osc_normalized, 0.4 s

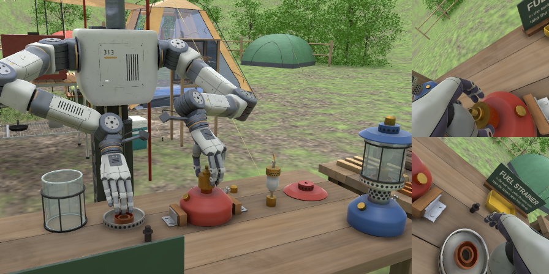R 532 -107 57, 4 0 -100, 100 -5 4, 96, tips 15 -28 114, 22 121 115, 4 121 116, -13 122 112, -28 118 91. L 590 122 124, -1 0 -100, -97 -24 1, 54, tips 18 -17 122, 24 -85 126, 6 -85 126, -10 -40 66, -22 -39 60. Base. Camera 1548 -338 524, -87 42 -26, 42 91 2

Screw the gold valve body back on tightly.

[0.000, 0.000, 0.000, 0.000, 0.000, 0.000, -1.00, 0.000, 0.000, 0.000, 0.000, 0.000, 0.000, 0.000, 0.000, 0.000, 0.000, 0.000, 0.000, 0.000, 0.000, 0.000, -0.003, 0.004, 0.000, 0.000, 0.000, 0.000, -0.05, -0.009, 0.035, 0.014, 0.000, 0.000, 0.000, 0.000, 0.000, 0.000, 0.000, 0.000, 0.000, 0.000, 0.000, 0.000, 0.000, 0.000, 0.001]
